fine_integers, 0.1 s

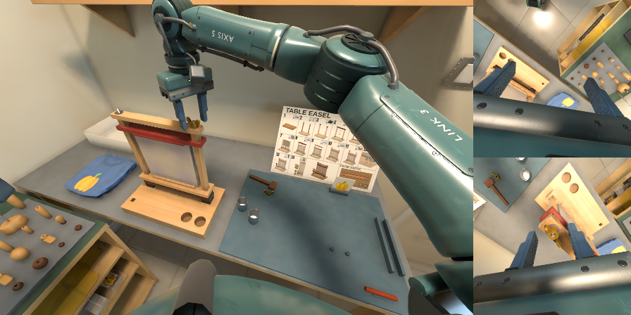R 533 25 377, 0 0 -100, -53 85 0, 49. L 290 300 440, 0 0 -100, 0 100 0, 110. Base. Camera 112 -14 608, 74 -13 -66, -17 -99 0
53322,2453,37741,-8684,30151,-32,4897,29040,30034,44001,-20,31413,-7,11000,0,0,0

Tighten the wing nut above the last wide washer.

53361,2663,37740,-8657,30160,-29,897,29040,30038,44000,-20,31413,-8,11000,9,20,1
